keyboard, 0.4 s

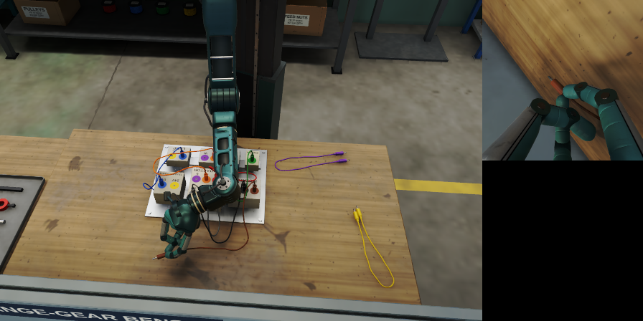R -202 959 468, -44 76 -48, 87 49 -3, 16, tips 0 30 105, 9 5 150, -9 5 149. Base. Camera 1866, 0 77 63, 100 0 0

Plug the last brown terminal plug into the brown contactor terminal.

> d37 r29 s24 k25 e14 l17 x15
